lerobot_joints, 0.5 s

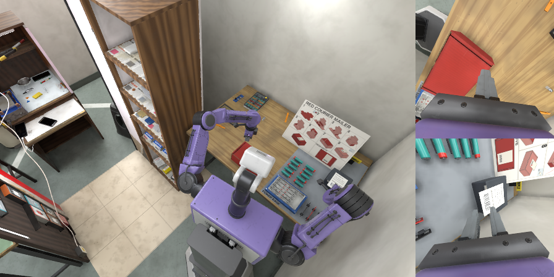R joints 147 13 -12 122 -10 25 80, 550 -369 263, 69 -13 -71, 70 -13 70, 26. L joints 126 21 33 82 -25 -72 -21, 577 191 277, 0 0 -100, 95 30 0, 0. Torso joints 793. Base. Camera -243 -63 1442, 48 33 -82, 56 -83 0
{"right_j1.pos": 146.7, "right_j2.pos": 13.2, "right_j3.pos": -11.6, "right_j4.pos": 121.7, "right_j5.pos": -10.1, "right_j6.pos": 24.9, "right_j7.pos": 79.5, "right_grip.pos": 27, "left_j1.pos": 125.7, "left_j2.pos": 20.5, "left_j3.pos": 33.3, "left_j4.pos": 82.2, "left_j5.pos": -25.1, "left_j6.pos": -71.9, "left_j7.pos": -20.6, "left_grip.pos": 0, "t1.pos": 793.3, "forward.pos": 0.0, "left.pos": 0.0, "turn_left.pos": 0.0}

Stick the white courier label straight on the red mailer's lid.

{"right_j1.pos": 138.1, "right_j2.pos": 15.1, "right_j3.pos": -9.8, "right_j4.pos": 117.4, "right_j5.pos": -13.8, "right_j6.pos": 35.9, "right_j7.pos": 76.7, "right_grip.pos": 27, "left_j1.pos": 125.7, "left_j2.pos": 20.5, "left_j3.pos": 33.3, "left_j4.pos": 82.2, "left_j5.pos": -25.1, "left_j6.pos": -71.8, "left_j7.pos": -20.6, "left_grip.pos": 0, "t1.pos": 793.4, "forward.pos": 0.0, "left.pos": 0.0, "turn_left.pos": 0.0}
